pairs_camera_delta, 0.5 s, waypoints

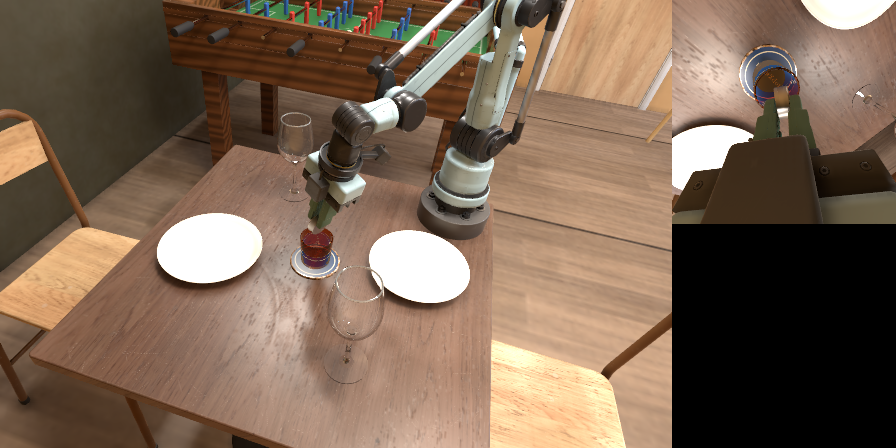R -29 -14 778, -25 61 75, -64 -69 34, 14. Camera 614, 8 -76 -64

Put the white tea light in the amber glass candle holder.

position x=-6 y=+26 z=+26 rotation rx=-0.1 ry=+0.0 rz=+0.0 grip=-4
